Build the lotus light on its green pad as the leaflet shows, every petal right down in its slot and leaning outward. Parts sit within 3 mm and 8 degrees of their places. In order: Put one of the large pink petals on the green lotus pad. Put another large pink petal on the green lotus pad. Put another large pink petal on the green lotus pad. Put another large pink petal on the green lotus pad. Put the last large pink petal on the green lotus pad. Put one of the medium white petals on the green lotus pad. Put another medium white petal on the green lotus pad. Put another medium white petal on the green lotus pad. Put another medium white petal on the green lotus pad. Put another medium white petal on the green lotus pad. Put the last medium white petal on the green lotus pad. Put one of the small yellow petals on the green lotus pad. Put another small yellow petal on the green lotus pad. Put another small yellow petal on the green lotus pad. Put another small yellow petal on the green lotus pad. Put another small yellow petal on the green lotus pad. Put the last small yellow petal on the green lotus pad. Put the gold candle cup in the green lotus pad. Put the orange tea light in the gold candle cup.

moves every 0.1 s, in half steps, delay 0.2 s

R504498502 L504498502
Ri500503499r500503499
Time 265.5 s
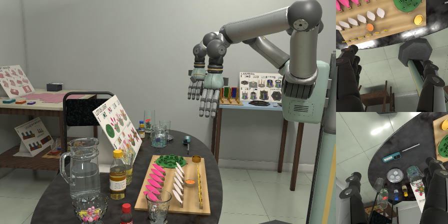C513 R545566635501600500459500409126t500425645i523574647m500574647r477574647e615484664 L547563528500600500541500591126t500576645i523426647m500426647r477426647e606476482

Ri500511495r500511495
Ri500517491r500517491
Ri500520489r500520489
hold
Ri500513491r500513491
hold
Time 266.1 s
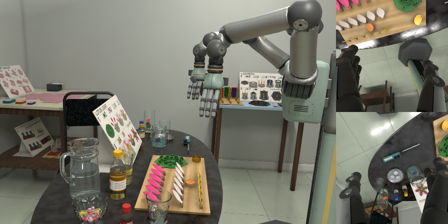C513 R545566635501600500459500409126t500425645i523589640m500574647r477589640e615484664 L547563528500600500541500591126t500576645i523426647m500426647r477426647e606476482

hold
Ri500504496r500504496
Rt500504500m500496500
Rt500507500m500493500
Rt500510500m500490500
Rt500511500m500490500
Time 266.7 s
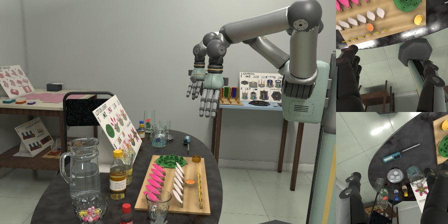C513 R545566635501600500459500409126t500425645i523599632m500573647r477599632e615484664 L547563528500600500541500591126t500576645i523426647m500426647r477426647e606476482

Rt500510500m500489500
Rt500508500m500489500
Rt500506499m500489499
Rt500506499m500489499
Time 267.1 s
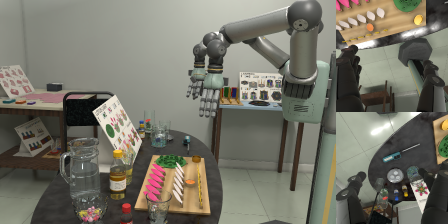C513 R545566635501600500459500409106t500437646i523599633m500560647r477599633e615484664 L547563528500600500541500591126t500576645i523426647m500426647r477426647e606476482

R504496502t500506500m500489500
R506496502t500507500m500489500
Rt500508500m500488500
Rt500509500m500488500
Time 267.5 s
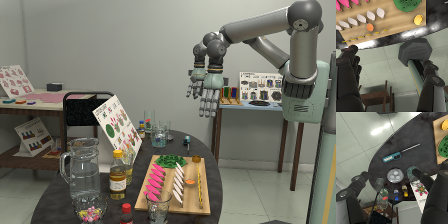C513 R545566635501600500459500409086t500444645i523599633m500547646r477599633e616484664 L547563528500600500541500591126t500576645i523426647m500426647r477426647e606476482

Rt500509500m500495500
Rt500509500m500495500
Rt500509500
Rt500509500
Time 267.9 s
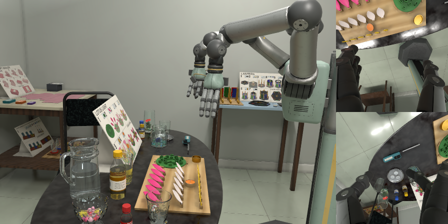C513 R545566635501600500459500409066t500452645i523599633m500535647r477599633e616484664 L547563528500600500541500591126t500576645i523426647m500426647r477426647e606476482

R504496500t500509500 L502496501
R504488500t500506499i500503497m500488498r500503497e497492497 L502488501e497490503
R504480502t500501499i500504496m500499500r500504496e497482497 L504478502e497480503
R504472502t500502500e496474498 L504470502e496472500
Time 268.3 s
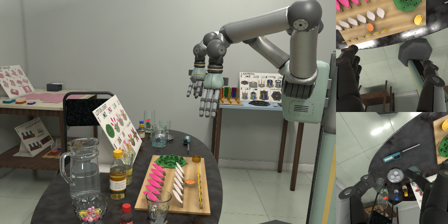C513 R545566635501600500459500409054t500461645i523599633m500533646r477599633e616484664 L547563528500600500541500591126t500576645i523426647m500426647r477426647e606475482

R504464502t500502500i500504496m500505501r500504496e496468498 L504464500e496464500
R502454501e497460497 L502456501e497458503
R502448501e499456493 L502448501e498454504
R504446502m500501500e500456491 L504444502e500452504
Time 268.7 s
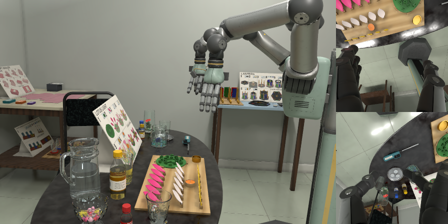C513 R545560635501600500459500409049t500464645i523598633m500531646r477598633e616478664 L547557528500600500541500591126t500576645i523426647m500426647r477426647e606470482

R504450502i500507494r500507494e498458495 L504450502e498454504
R504456502e497460497 L504456502e497456503
R504460502i500504496r500504496e497462497 L504458502e495460502
R502458501e497462497 L502456501e497460503
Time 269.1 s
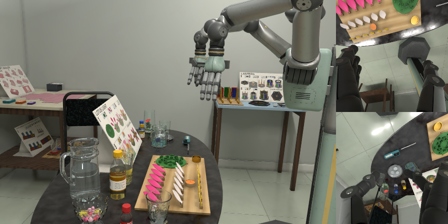C513 R545549635501600500459500409049t500466645i523598633m500532647r477598633e616467663 L547545528500600500541500591126t500576645i523426647m500426647r477426647e607459483

R502458501e497462497 L502460501e495460502
R504458500i500503497r500503497e497460497 L504458500e497458503
R504456500i500504496r500504496e497460497 L504456500e497458503
R504456502i500504496r500504496e497462497 L504456502e497458503
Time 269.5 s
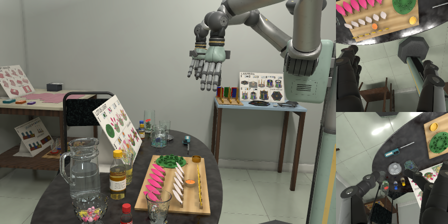C513 R545540635501600500459500409049t500466645i523599632m500532647r477599632e616459663 L547537528500600500541500591126t500576645i523426647m500426647r477426647e607450483

R504460502i500504496r500504496e496464498 L504460502e495460502
R504460502i500504496r500504496e497462497 L504458502e495458502
R504456502i500504496r500504496e498460495 L504456502e497458503
R504458502e497462497 L504458502e495460502
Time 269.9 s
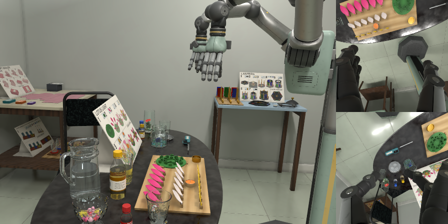C513 R545531635501600500459500409049t500466645i523599633m500532647r477599633e616449663 L547528528500600500541500591126t500576645i523426647m500426647r477426647e607441483

R504460502e497462497 L504458502e495460502
R504458502e497462497 L504456502e495458502
R504456502i500504496r500504496e497460497 L502454501e497458503
R504458502e497462497 L502458501e495458502
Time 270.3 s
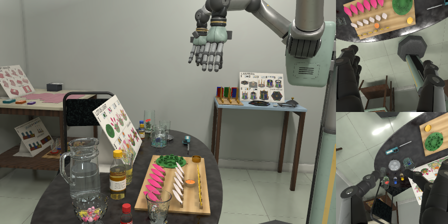C513 R545522635501600500459500409049t500466645i523599633m500532647r477599633e616440663 L547519528500600500541500591126t500576645i523426647m500426647r477426647e607432483

R504456502e497462497 L504458502e497458503
R504458500e497462497 L504458502e497460503
R504460500i500504496r500504496e497462497 L504458502e495460502
R504460502e497462497 L504458500e495460502
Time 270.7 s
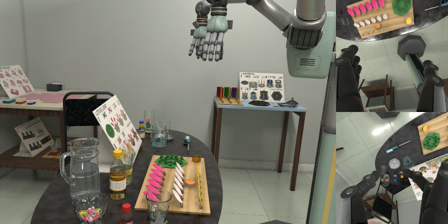C513 R545513635501600500459500409049t500466645i523598633m500532647r477598633e616431663 L547509528500600500541500591126t500576645i523426647m500426647r477426647e607423483

R504462502e496464498 L504462500e495460502
R504468502e494466499 L504468502e491464500
R504480502i500504496r500504496e494478499 L504478502e491476500
R504488502e496490498 L504488502e495488502
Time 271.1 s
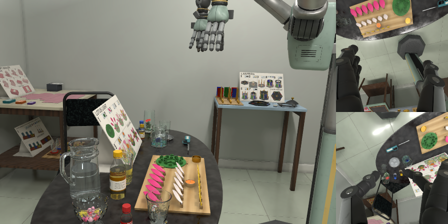C513 R545504635501600500459500409049t500466645i523598633m500532647r477598633e616422664 L547501528500600500541500591126t500576645i523426647m500426647r477426647e607414483

R504496502
hold
Ri500504496r500504496
hold
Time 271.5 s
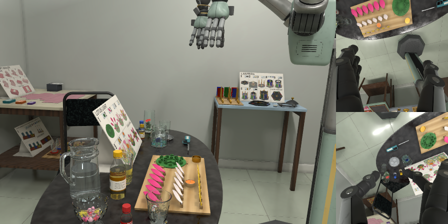C513 R545502635501600500459500409049t500466645i523598633m500532647r477598633e616419664 L547498528500600500541500591126t500576645i523426647m500426647r477426647e606411482

hold
B501501501
Ri500504496r500504496 B502506504
B505513507
B508519511
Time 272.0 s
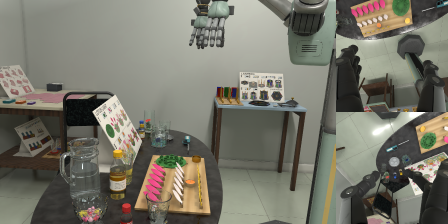C513 R545501635501600500459500409049t500466645i523597634m500532647r477597634e616419664 L547498528500600500541500591126t500576645i523426647m500426647r477426647e606411482

B510525515
Ri500504497r500504497 B512532519
B514537522
B516543526
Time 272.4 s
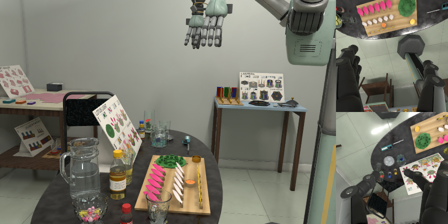C513 R536501623501600499463500407049t500466645i523597634m500532647r477597634e607419656 L543498516500600499538501593126t500576645i523426647m500426647r477426647e603411474

Ri500504496r500504496 B517547529
B519551530
Ri500504497r500504497 B520554532
B521557534
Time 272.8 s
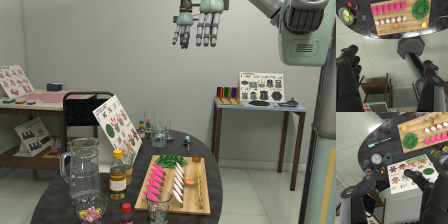C513 R519501596501600500471500404049t500466645i523600632m500532647r477600632e588419636 L534498491500600499530500595126t500576645i523426647m500426647r477426647e599411455

B522560536
Ri500501499r500501499 B523562537
L503498500 B522562538
B522562538
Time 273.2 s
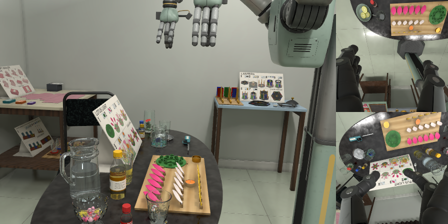C513 R500501560501600500481500402049t500466645i523603629m500532647r477603629e565419607 L526498456500600500520500598126t500576645i523426647m500426647r477426647e594411428

B522562537
B523561537
B522558535
B521556534
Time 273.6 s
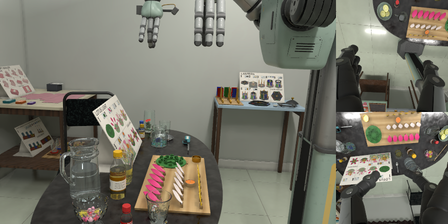C513 R484501518501600500492500400049t500466645i523602629m500532647r477602629e544419573 L522498418500600500508500600126t500576645i523426647m500426647r477426647e593411398

B519553531
B518549529
B516544527
B515540524
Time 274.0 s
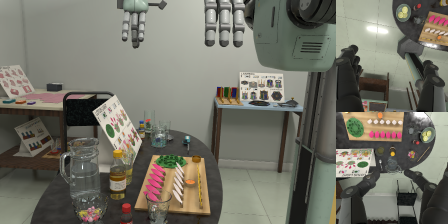C513 R474502480501600500502500400049t500466645i523602629m500532647r477602629e527419541 L522498385500600500498500600126t500576645i523426647m500426647r477426647e595411372

B513534520
B511528517
B508522514
B506516510
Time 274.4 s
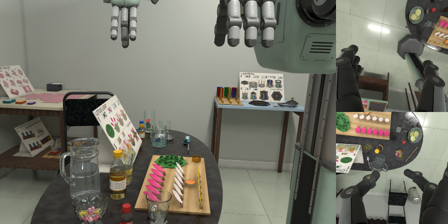C513 R470501454501600501509500400049t500466645i523602629m500532647r477602629e518419517 L524498362500600500491500600126t500576645i523426647m500426647r477426647e598411353

B504509505
hold
hold
hold
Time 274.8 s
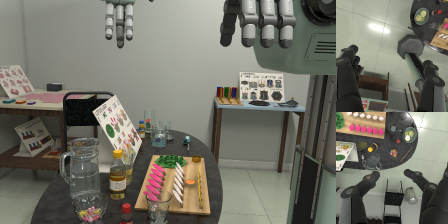C513 R469501444501600501512500401049t500466645i523602629m500532647r477602629e514419506 L525498353500600500489500599126t500576645i523426647m500426647r477426647e600411345

hold
hold
hold
E490501
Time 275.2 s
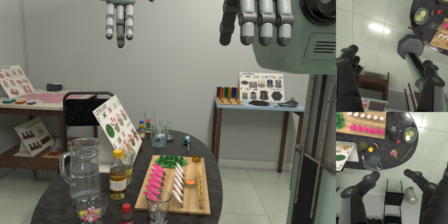C513 R469501445501600500512500401049t500466645i523602629m500532647r477602629e514419506 L525498355500600500489501599126t500576645i523426647m500426647r477426647e599411345

E467503
L503496508 E435505
E402507
E375509
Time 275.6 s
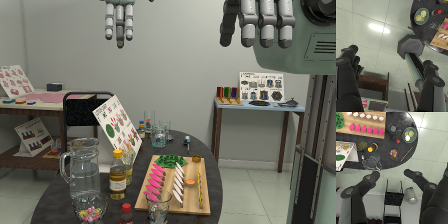C513 R469501444501600500512500401049t500466645i523602629m500532647r477602629e514419506 L525498354500600500489500599126t500576645i523426647m500426647r477426647e599411345

E359511
E355511
E363511
R503498505 E382509
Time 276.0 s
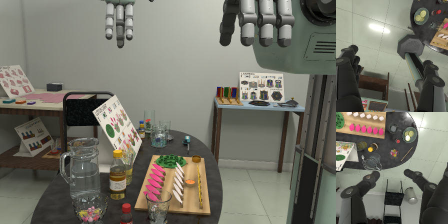C513 R469501445501600500512500401049t500466645i523602629m500532647r477602629e514419506 L525498354500600500489500599126t500576645i523426647m500426647r477426647e599411345

E412507
E447504
hold
hold
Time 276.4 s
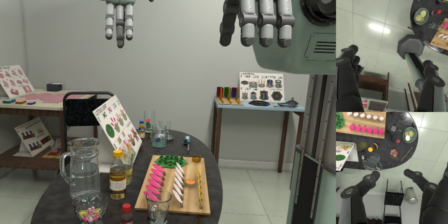C513 R469501445501600500512500401049t500466645i523602629m500532647r477602629e514419506 L525498354500600500489500599126t500576645i523426647m500426647r477426647e599411345

hold
hold
hold
hold
R503510503
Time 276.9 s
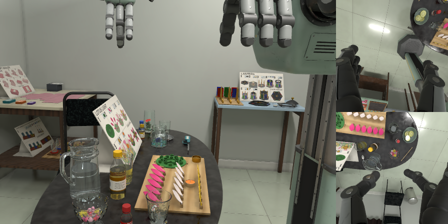C513 R469501445501600500512500401049t500466645i523602629m500532647r477602629e514419506 L525498354500600500489500599126t500576645i523426647m500426647r477426647e599411345

R503522505
R505542515498504500500
R511560530497508503500
R521576561493516506500
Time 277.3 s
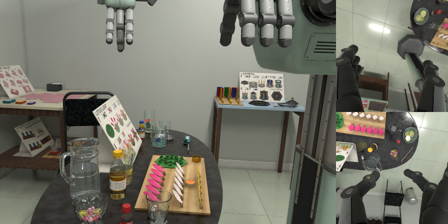C513 R469505445501600500511500401049t500466645i523602629m500532647r477602629e513420506 L525498354500600500489500599126t500576645i523426647m500426647r477426647e599411345

R532590593489526506500e467540626
R540604620487532507500e477550652
R547614637485538507500e489566662
R550618639483538508500e506578662
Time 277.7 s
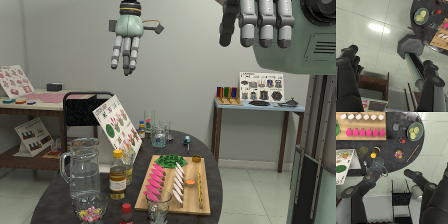C513 R473523460497600495496495400049t500466645i523602629m500532647r477602629e507427526 L525498354500600500489500599126t500576645i523426647m500426647r477426647e599411345

R549622637481538506500e525586656
R550626639480538504500e548594658
R548622639482538504500e572602655
R548620639482538504500e599604649
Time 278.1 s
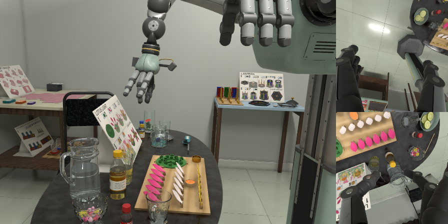C513 R483550490489598484468481407049t500466645i523602629m500532647r477602629e508443562 L525498354500600500489500599126t500576645i523426647m500426647r477426647e599411345

R547614633480536502500
R540602610484530501500e619590599
R530592586488522501500e600578565
R517578552494514501500e558560531
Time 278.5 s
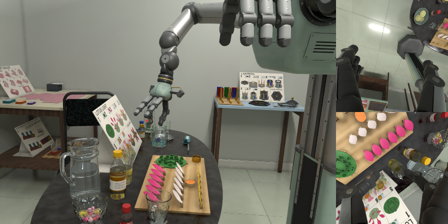C513 R493576518481595474445468423049t500466645i523602629m500532647r477602629e529466593 L525498355500600500489500599126t500576645i523426647m500426647r477426647e599411345

R507564525498506500500e520542508
R503552505
R500538500
R502526500
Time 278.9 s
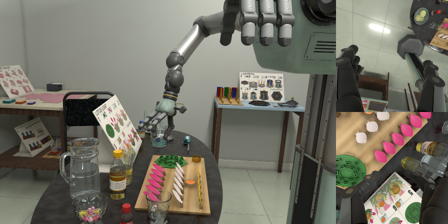C513 R496592528479594472438465430049t500466645i523602629m500532647r477602629e543479602 L525498355500600500489500599126t500576645i523426647m500426647r477426647e599411345

R504518501
hold
R502502500
hold
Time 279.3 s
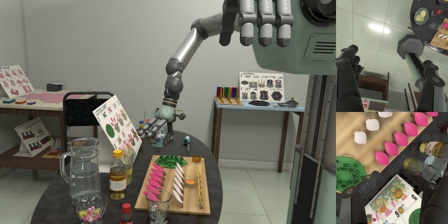C513 R496598528479594472438465430049t500466645i523602629m500532647r477602629e541482601 L525498354500600500489500599126t500576645i523426647m500426647r477426647e599411345

hold
hold
hold
hold
